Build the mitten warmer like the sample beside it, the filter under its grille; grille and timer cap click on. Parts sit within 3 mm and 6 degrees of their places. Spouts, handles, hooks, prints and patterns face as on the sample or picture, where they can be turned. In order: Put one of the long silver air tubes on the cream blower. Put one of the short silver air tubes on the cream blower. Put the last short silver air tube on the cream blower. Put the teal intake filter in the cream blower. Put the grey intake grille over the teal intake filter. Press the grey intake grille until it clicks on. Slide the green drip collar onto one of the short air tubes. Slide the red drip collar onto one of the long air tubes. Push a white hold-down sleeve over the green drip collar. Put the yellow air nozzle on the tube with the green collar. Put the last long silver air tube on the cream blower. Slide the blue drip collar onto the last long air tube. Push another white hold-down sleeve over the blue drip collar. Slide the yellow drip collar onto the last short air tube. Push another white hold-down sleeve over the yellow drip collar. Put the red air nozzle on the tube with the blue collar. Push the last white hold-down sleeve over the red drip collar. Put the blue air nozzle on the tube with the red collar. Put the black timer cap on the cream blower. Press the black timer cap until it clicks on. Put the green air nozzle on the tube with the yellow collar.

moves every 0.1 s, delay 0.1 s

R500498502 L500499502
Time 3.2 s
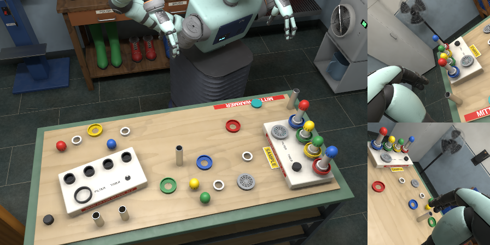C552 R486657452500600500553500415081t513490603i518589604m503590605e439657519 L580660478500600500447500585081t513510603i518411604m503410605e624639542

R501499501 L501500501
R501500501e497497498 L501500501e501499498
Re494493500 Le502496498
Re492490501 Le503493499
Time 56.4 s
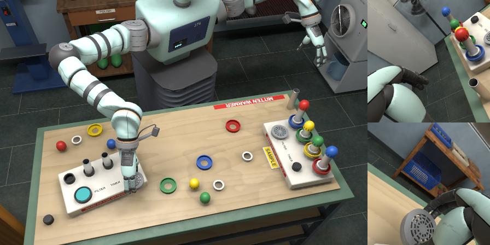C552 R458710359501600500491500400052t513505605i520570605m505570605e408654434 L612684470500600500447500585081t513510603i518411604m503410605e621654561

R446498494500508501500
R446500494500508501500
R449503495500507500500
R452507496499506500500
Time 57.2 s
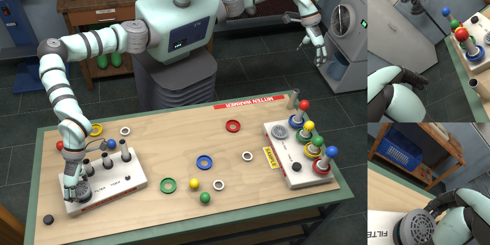C552 R420716354500600500472500404052t513505605i520570605m505570605e395657444 L612684470500600500447500585081t513510603i518411604m503410605e621654561

hold
hold
hold
hold
R501498501
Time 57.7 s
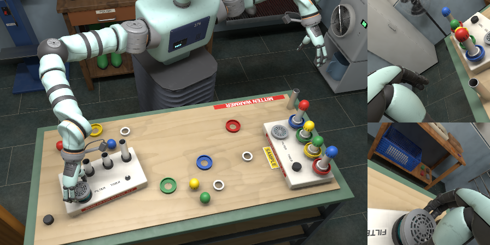C552 R419716354500600500472500404052t513505605i520570605m505570605e395658444 L612684470500600500447500585081t513510603i518411604m503410605e621654561

R502498501
hold
R501498502
hold
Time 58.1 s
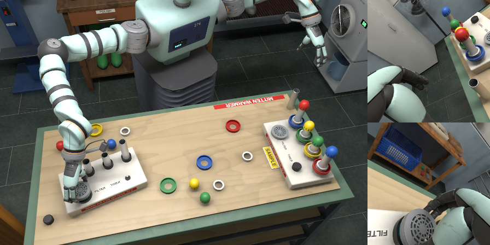C552 R420716354500600500472500404052t513505605i520570605m505570605e395658444 L612684470500600500447500585081t513510603i518411604m503410605e621654561

hold
R501501500
R501504500
R501506500501499499500
R500506500
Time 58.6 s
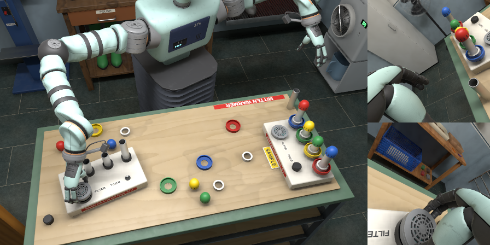C552 R420717354500600500472500404052t513505605i520570605m505570605e395658443 L612684470500600500447500585081t513510603i518411604m503410605e621654561

R500506501500500500500
R500505502
R500503502
hold
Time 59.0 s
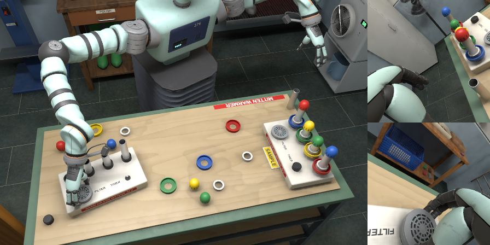C552 R420721354501600501473501404052t513505605i520570605m505570605e396658443 L612684470500600500447500585081t513510603i518411604m503410605e621654561

R500499501t502521498
hold
Rt501516499i499492499m500491498
Rt500505500i500497500m500497500
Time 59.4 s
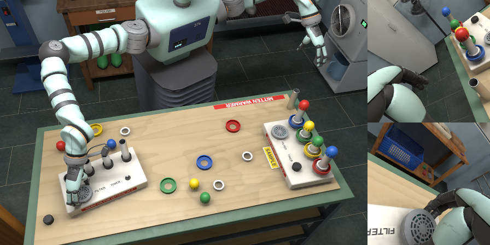C552 R420721354500600500473501404052t513505605i520570605m505570605e396658442 L612684471500600500447500585081t513510603i518411604m503410605e621654561

Rt499500500i500501500m500501500
Rt500499500i500502500m500502500
Rt500499500i500502500m500502500
Rt500498500i500503500m500502500
Rm500502500
Ri500502500m500502500
R500496502t500501500i500502500m500503500
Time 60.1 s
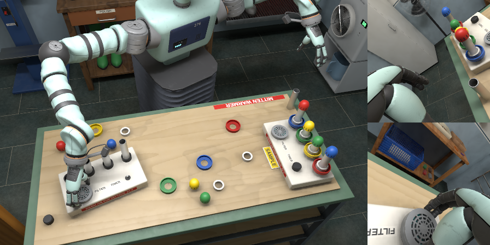C552 R420721354500600501473501404060t513501605i520574605m505573605e396658442 L612684470500600500447500585081t513510603i518411604m503410605e621654561

R501491502m500503500
R501486502
R500490502
hold
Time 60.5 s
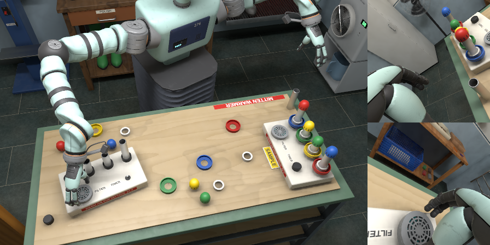C552 R420718354501600501473501404061t513502605i521575605m505576605e396658443 L612684470500600500447500585081t513510603i518411604m503410605e621654561

hold
R500498501t500505500i499494500m500494500
Rt500511500i499489500m500489500
Rt500512500i500488500m500488500
Rt500511500i500488500m500488500
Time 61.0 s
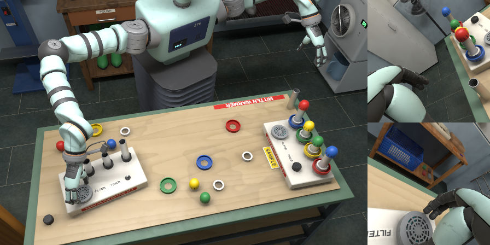C552 R420718354500600501473501404047t513509605i520568605m505569605e396658443 L612684470500600500447500585081t513510603i518411604m503410605e621654561

Rt500510500i500488500m500488500
Rt500510500i500489500m500489500
Rt500510500i500494500m500495500
Rt500504500i500496500m500496500
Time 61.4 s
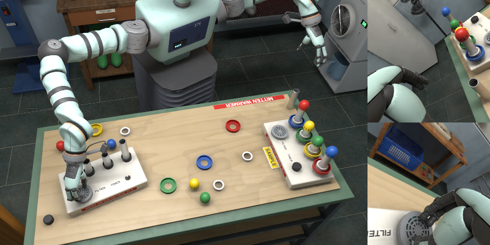C552 R420718354500600501473501404021t513521605i520554606m505555605e396658443 L612684470500600500447500585081t513510603i518411604m503410605e621654561

Rt500504500
Rt500505499i500496499m500496499
R500500502t501516494i499492497m500491496
R500505502t500501500i500501500m500500499
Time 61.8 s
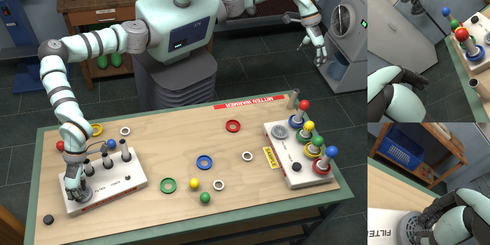C552 R420718354501600501473501404011t513527604i520550605m505551605e396658443 L612684470500600500447500585081t513510603i518411604m503410605e621654561

R500508501m500503501
R500510501
R500512501t499491503i501506502
Rt499489503i501507502m500503502
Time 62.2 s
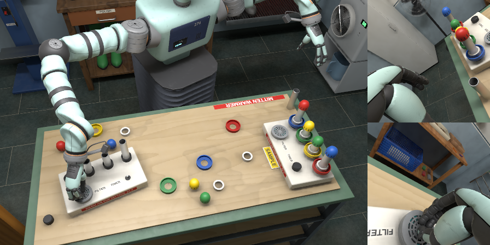C552 R420719354501600499473500404002t513534602i519548604m505550604e396658443 L612684471500600500447500585081t513510603i518411604m503410605e621654561

R499512500t499488503i501507502m500503502
Rt499486504i502508503
Rt499485504i502509503m500504503
R499505500t499483504i502510503
R499494500t499481503i502511503m501505503
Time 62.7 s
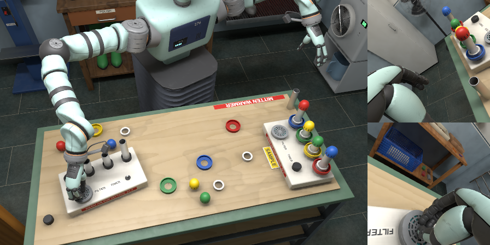C552 R420719354500600499473500404003t513534603i519548604m505550604e396658443 L613684471500600500447500585081t513510603i518411604m503410605e621654561

R500485500t500477502i502515502m501510502
R501479501t500485499i500512499m500512500
R508480505500499500500i499511499m500513499
R521484507500498500500t500492499i499511499m500514499
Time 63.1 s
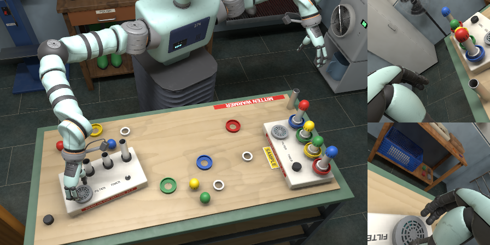C552 R421713354501600501473501404040t512511605i521565606m506562607e395658444 L612684470500600500447500585081t513510603i518411604m503410605e621654561

R534492508500497500500t500490499i499512499m500514499
R544500508500496500500
R549506509500495500500t500495500e516496485
R551508510500495500500e519495483
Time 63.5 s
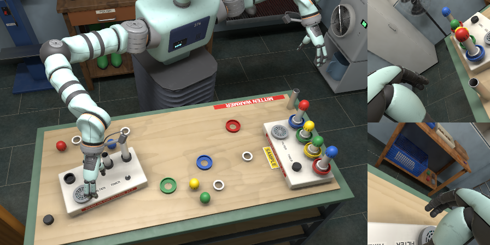C552 R437712357500600501478501402063t512501604i520577605m506577605e398657441 L612684470500600500447500585081t513510603i518411604m503410605e621654561

R550508511500495500500e521497482
R549510512500494500500e523500481
R550510511500494500500e526499481
R550511510501495500500
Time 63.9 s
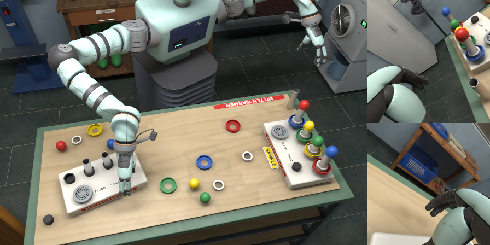C552 R460717362500600501487500401065t512500605i520578605m506577605e406655434 L612684471500600500447500585081t513510603i518411604m503410605e621654561

R548512510501495500500
R545512510500495499500
R536512508500497499500
R523511506500498500500
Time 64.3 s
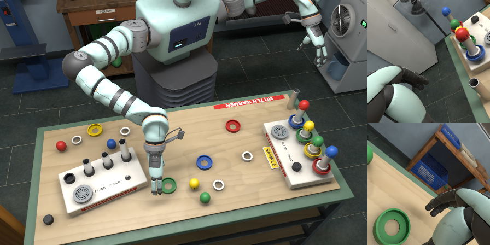C552 R481723366500600501494501400065t512500605i520578605m506577605e419656426 L612684470500600500447500585081t513510603i518411604m503410605e621654561

R511507504
R503502502
hold
hold
hold
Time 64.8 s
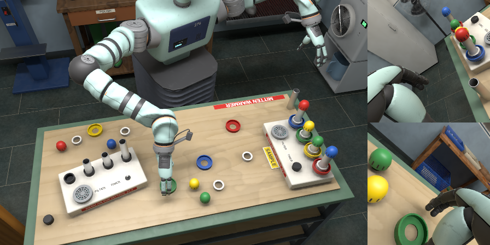C552 R485725367499600501495501400065t512500605i520578605m506577605e424657424 L612684471500600500447500585081t513510603i518411604m503410605e621654561

hold
hold
R499499501
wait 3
R500503501499499499500
R500508501t500502500i500496500m500497500
R500510501499500499500t500504500i500493500m500495500
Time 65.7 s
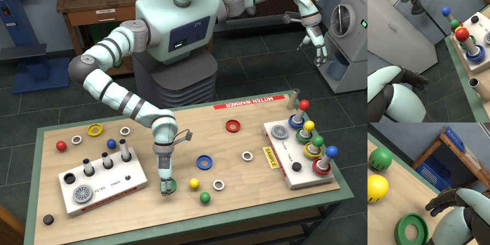C552 R485726366500600501496501400065t512500605i520578605m506577605e424657424 L612684471500600500447500585081t513510603i518411604m503410605e621654561

R500509500m500495500
R500504501t500504500i500494500m500495500
Rt500504500i500494500m500495500
Rt500504500i500494500m500495500
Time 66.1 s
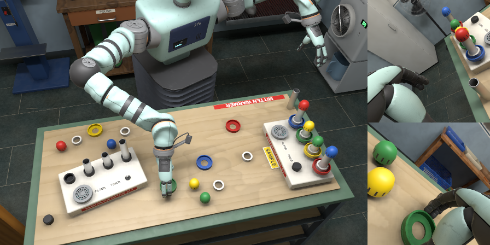C552 R486731366501600500496500400055t512504605i520571605m506572605e424659423 L612684470500600500447500585081t513510603i518411604m503410605e621654561

Rt500499500i500500501m500495500
Ri500501500m500498500
Rt501506500i500497500
R499497501t501513500i500494499m500497499
